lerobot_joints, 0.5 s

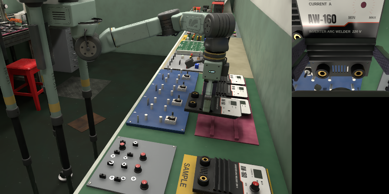R joints -24 104 84 86 75 97 118, 745 -192 891, -2 0 -100, -3 -100 0, 111. Torso joints 578. Base. Camera 735 -927 1264, -24 86 -45, 96 26 0
{"j1.pos": -24.3, "j2.pos": 104.4, "j3.pos": 84.5, "j4.pos": 86.1, "j5.pos": 75.0, "j6.pos": 96.7, "j7.pos": 118.4, "grip.pos": 93, "t1.pos": 577.6, "forward.pos": 0.0, "left.pos": 0.0, "turn_left.pos": 0.0}

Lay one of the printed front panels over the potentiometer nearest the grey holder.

{"j1.pos": -32.1, "j2.pos": 105.5, "j3.pos": 79.6, "j4.pos": 109.4, "j5.pos": 67.2, "j6.pos": 95.0, "j7.pos": 101.2, "grip.pos": 83, "t1.pos": 577.9, "forward.pos": -0.2, "left.pos": 0.0, "turn_left.pos": 0.0}
